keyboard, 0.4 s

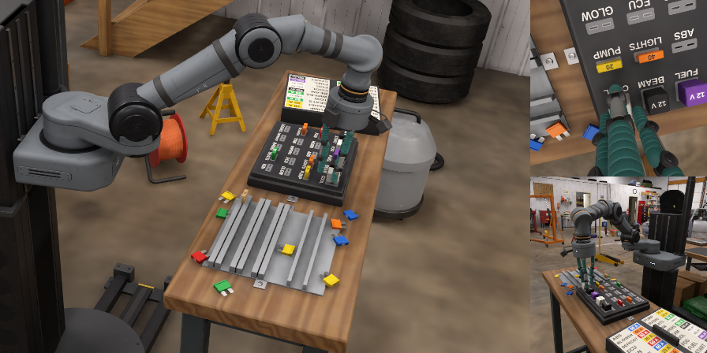R 249 860 1342, -7 100 1, -27 -3 96, 33. Base. Camera 927, 6 55 83, 99 -11 0

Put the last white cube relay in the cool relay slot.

> a1 f9 x8
